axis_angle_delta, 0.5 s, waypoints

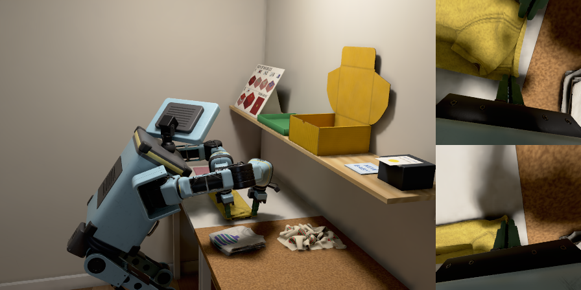R 534 -111 833, -13 8 -99, 0 -100 -8, 4. L 409 -108 834, 17 8 -98, 0 -100 -8, 4. Base. Camera -94 -1825 1636, 24 94 -25, 97 -25 1

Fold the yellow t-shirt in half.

right position: 0.0 2.2 4.7; rotation: -1.00 -0.09 0.01 2.5; gripper: 0.0
left position: 0.0 2.2 4.7; rotation: -0.99 0.00 -0.13 2.2; gripper: 0.6
base: 0.0 0.0 0.0
